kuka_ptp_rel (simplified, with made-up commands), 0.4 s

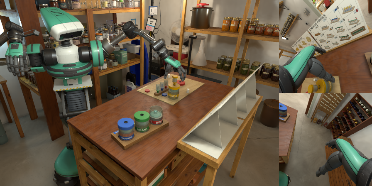R joints 99 64 -47 128 -93 109 -122, 375 -211 358, 0 0 -100, 100 0 0, 96, tips 15 -12 123, 21 106 124, 4 106 125, -13 107 122, -28 104 102. L joints -9 129 -5 81 97 -53 51, 494 616 255, -5 11 -99, -67 -74 -5, 96, tips 15 10 124, 24 -102 126, 6 -104 125, -10 -40 66, -21 -39 60. Torso joints 285. Base. Camera 1440 76 686, -85 28 -45, 31 95 0

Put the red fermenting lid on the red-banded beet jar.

R: PTP_REL {A1 -0.24, A2 0.17, A3 -0.06, A4 0.17, A5 -0.08, A6 -0.21, A7 0.01}
L: PTP_REL {A1 18.89, A2 -2.35, A3 -19.64, A4 -2.08, A5 0.41, A6 -1.55, A7 -1.51}
SET_torso({t1 1.3})
